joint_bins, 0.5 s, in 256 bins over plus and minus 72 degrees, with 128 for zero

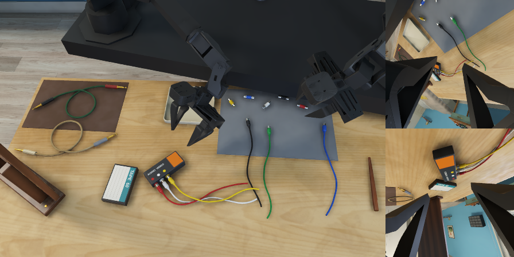R joints 62 48 66 -47 77 111, 435 -72 112, 61 -38 -70, 54 84 1, 64. L joints 30 0 115 32 53 -29, 350 203 218, 2 -50 -87, 68 65 -35, 40. Camera 835 154 824, -50 -24 -83, -31 95 -8

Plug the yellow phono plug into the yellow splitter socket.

129 126 127 129 131 126 248 128 128 128 128 128 128 154
